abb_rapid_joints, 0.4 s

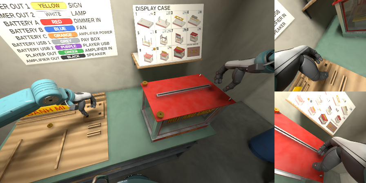R joints 69 79 -45 122 73 -81 40, 439 -360 371, 0 0 -100, 100 0 0, 36, tips 15 21 124, 21 72 125, 4 72 126. L joints 49 65 -53 124 56 -69 41, 425 253 207, -12 -3 -99, -96 26 11, 41, tips 15 -19 124, 21 -75 125, 4 -75 126. Torso joints 404. Base. Head 0 45. Camera 121 0 643, 71 0 -70, 0 -100 0
T_ROB_R: MoveAbsJ [68.8,78.6,-45.4,121.9,72.6,-81.3,40.1], vmax, fine, tool0;
T_ROB_R: g_MoveTo 36.0;
T_ROB_R: Set_thumb [14.8,21.1,124.4];
T_ROB_R: Set_index [21.1,71.9,125.4];
T_ROB_R: Set_middle [4.3,72.2,125.7];
T_ROB_L: MoveAbsJ [48.6,64.9,-52.9,124.2,55.7,-69.5,41.1], vmax, fine, tool0;
T_ROB_L: g_MoveTo 41.4;
T_ROB_L: Set_thumb [14.6,-18.6,124.1];
T_ROB_L: Set_index [21.4,-75.0,125.4];
T_ROB_L: Set_middle [4.4,-75.1,125.5];
Set_torso [403.9];
Set_base [0.0,0.0,0.0];
Set_head [0.1,44.7];

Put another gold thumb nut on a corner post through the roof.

T_ROB_R: MoveAbsJ [68.8,78.6,-45.4,121.9,72.6,-81.4,40.2], vmax, fine, tool0;
T_ROB_R: Set_thumb [14.9,20.9,124.4];
T_ROB_R: Set_index [21.1,71.2,125.5];
T_ROB_R: Set_middle [4.3,72.3,125.6];
T_ROB_L: MoveAbsJ [40.4,74.7,-52.1,114.5,57.4,-55.1,36.3], vmax, fine, tool0;
T_ROB_L: g_MoveTo 41.6;
T_ROB_L: Set_thumb [14.8,-18.4,124.2];
T_ROB_L: Set_index [21.3,-75.0,125.4];
T_ROB_L: Set_middle [4.5,-75.2,125.5];
Set_head [0.2,44.6];
